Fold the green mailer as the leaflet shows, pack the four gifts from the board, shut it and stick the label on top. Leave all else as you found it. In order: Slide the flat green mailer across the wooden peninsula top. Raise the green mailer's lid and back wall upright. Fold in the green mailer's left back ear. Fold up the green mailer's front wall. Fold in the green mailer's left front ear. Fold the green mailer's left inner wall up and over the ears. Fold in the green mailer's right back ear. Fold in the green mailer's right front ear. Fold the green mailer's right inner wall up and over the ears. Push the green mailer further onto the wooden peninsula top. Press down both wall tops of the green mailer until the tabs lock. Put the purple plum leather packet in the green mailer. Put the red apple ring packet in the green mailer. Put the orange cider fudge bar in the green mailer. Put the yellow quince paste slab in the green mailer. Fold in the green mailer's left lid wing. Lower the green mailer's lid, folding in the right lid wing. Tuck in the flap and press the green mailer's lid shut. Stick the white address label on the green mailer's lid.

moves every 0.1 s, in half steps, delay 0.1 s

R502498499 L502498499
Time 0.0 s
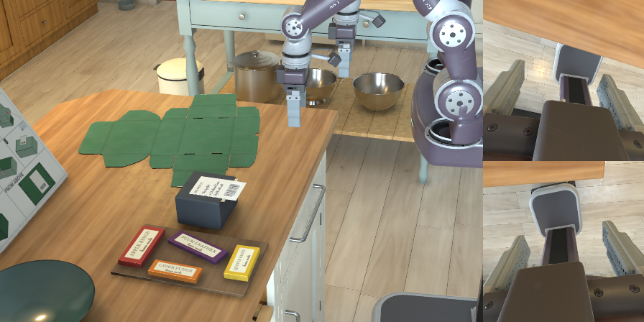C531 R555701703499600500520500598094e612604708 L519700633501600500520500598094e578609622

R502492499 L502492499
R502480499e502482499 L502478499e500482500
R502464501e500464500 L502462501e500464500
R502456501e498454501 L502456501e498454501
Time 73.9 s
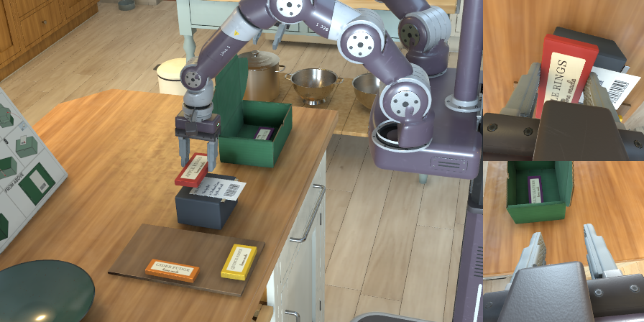C531 R502697745464556426407479530050e561633740 L462719614494600497596505471056e515617604

L585500610
L582500609501498496500
L585500610501500496500
L577502613501500496500
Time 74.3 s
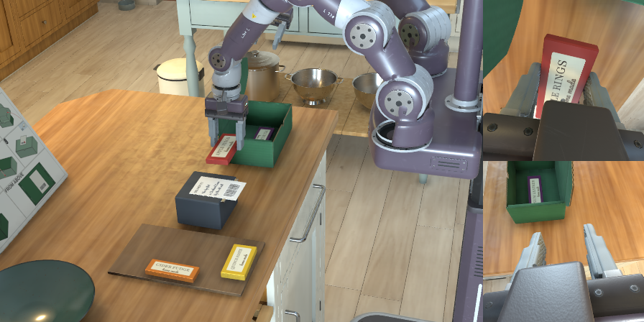C531 R502697745464556426407479530050e561633740 L478719636497600496596502472056e524613616

L567502620
L553506624
L544506629
L541510630
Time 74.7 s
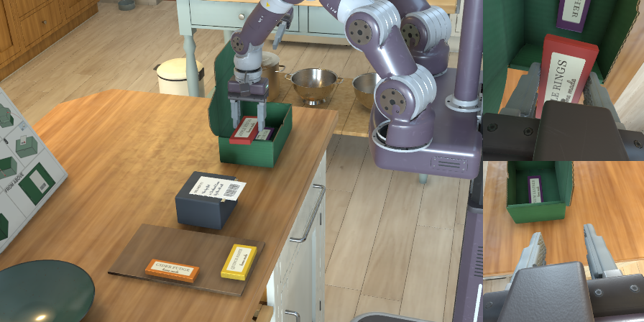C531 R502697745463556426407479530050e561633740 L491720661498600495596501472056e530614629

L541516630
L535540602
L523576562
L510594526
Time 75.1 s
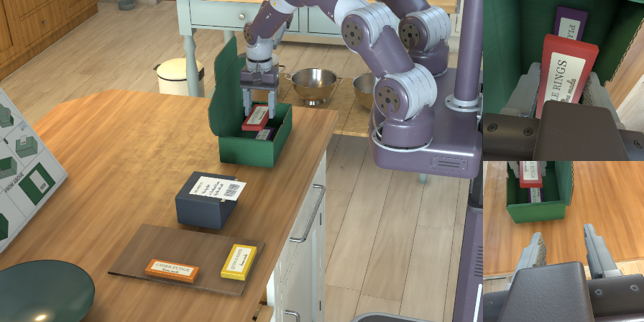C531 R502697745463556426407479530050e561633740 L498727685498600495596500472056e533623644

L502584508
L502558499
L501524498502500499500
hold
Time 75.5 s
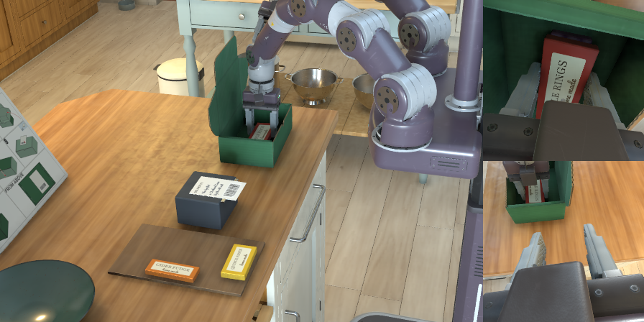C531 R501697745463556426407479530050e561633740 L498742687498600496596500472056e530635650

L503502497
L503502497502498499497
hold
hold
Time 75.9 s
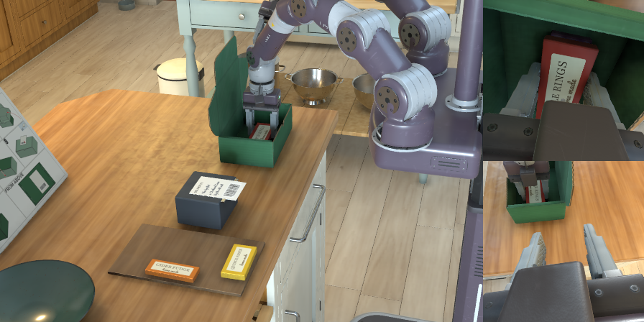C531 R502697745463556426407479530050e561633740 L498742687498600496596501473055e530635650

L503500497499500498490
L503500497499500498513
hold
hold
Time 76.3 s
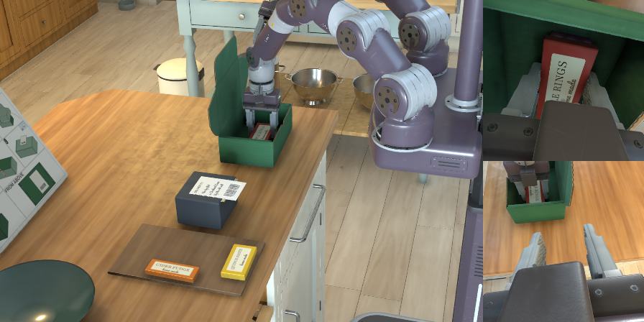C531 R502697745463556426407479530050e561633740 L498742687499600496596500473067e530635650

hold
L499490498
L499448498
L500402492
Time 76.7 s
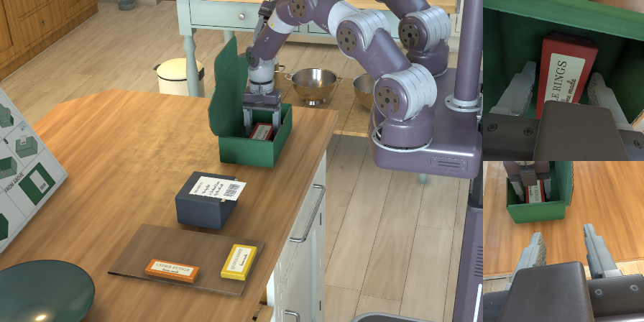C531 R502697745463556426407479530050e561633740 L498741687499600496596500473068e530635650

L495392470
L487410441500500500497
L475446409502500499497
L468476386502500499496
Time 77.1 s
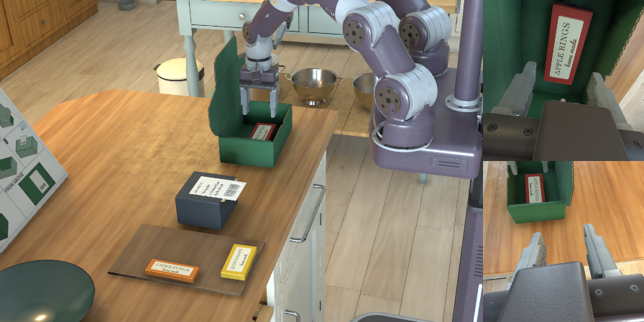C531 R502697745463556426407479530050e561633740 L496721680499600497596500472065e533622642

L467492376502500499500
L469496374502500499496
L467496374502496499500
L465496375500488500500
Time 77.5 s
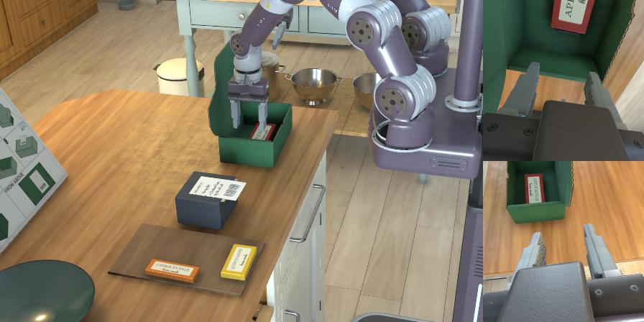C531 R502697745464556426407479530050e561633740 L489720655500600500596500473059e530613628

L461496376500474500500
L457498375501460502500
L455498376499450502500
L453498376499446502497
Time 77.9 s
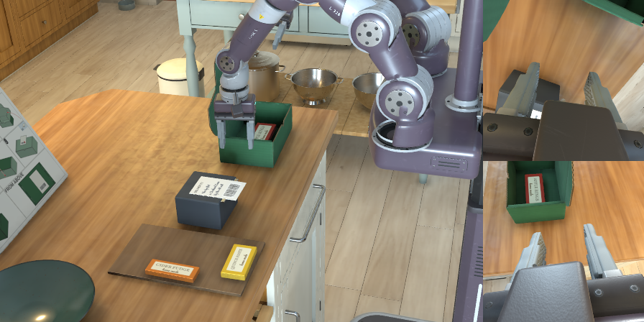C531 R502697745463556426407479530050e561633740 L481719631499600501600501493059e526611614

L453498378499448502500
L453498378499448504500
L455498376499446504500
L455498376499446502500
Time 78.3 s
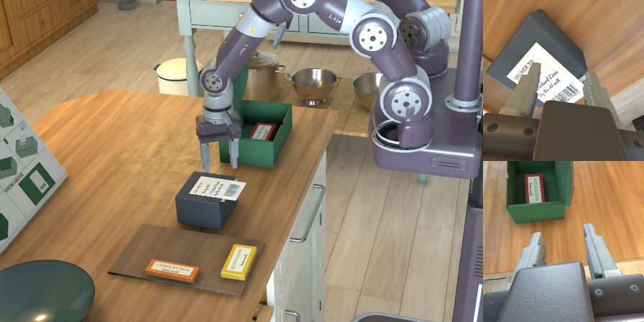C531 R502697745463556426407479530050e561633740 L471719606497600501595502531056e522612602

L455498378499448502500
L453498376499448504500
L453500378499446504500
L453500376501446504500
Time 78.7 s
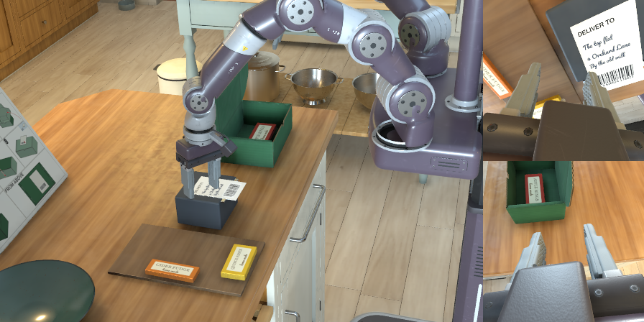C531 R502697745463556426407479530050e561633740 L461719582495600500578503563056e517615589

L455504378501446502500
L455508378499448502500
L453512378499446504500
L458510387499450504500
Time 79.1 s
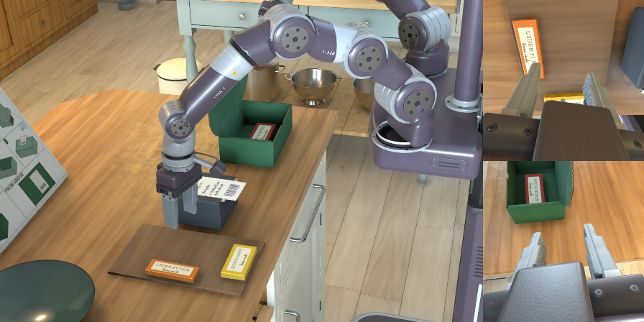C531 R502697745463556426407479530050e561633740 L452720557495600499549503587056e511624576

L474506426499468502500
L491502469
hold
hold
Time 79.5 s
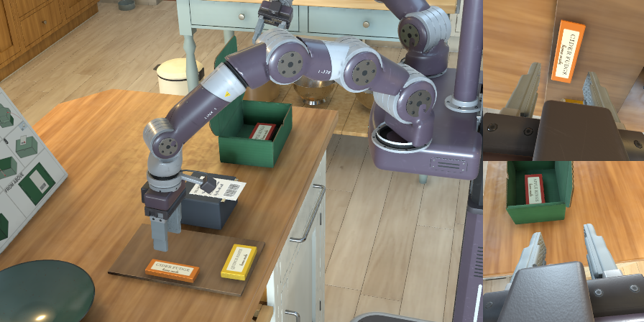C531 R501697744463556426407479530050e561633740 L447722545494600498532504595056e508633569

hold
hold
hold
L502498501
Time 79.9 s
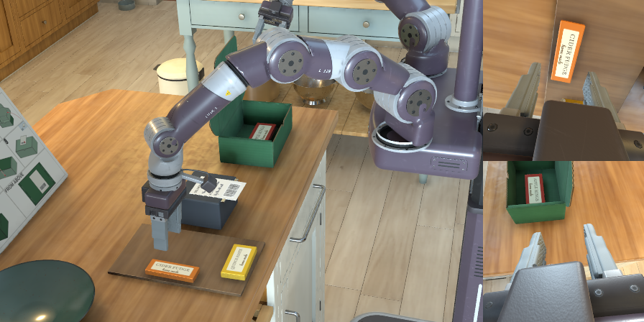C531 R502697745463556426407479530050e561633740 L447722545494600498532504595056e508633569

hold
hold
hold
hold
L502552499503500495500
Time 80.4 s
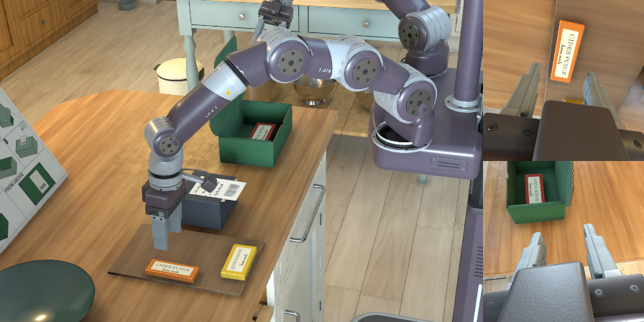C531 R502697745463556426407479530050e561633740 L447722545494600497532504595056e508633569

L502602501505500488500
L502612501
L500584500501500496500
L502544501
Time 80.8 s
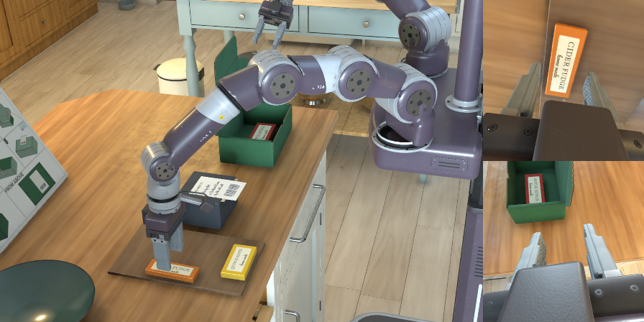C531 R501697745463556426407479530050e561633740 L447737545500600500532500595056e503645567

L504514501501500502497
hold
L504498499500500500497
hold
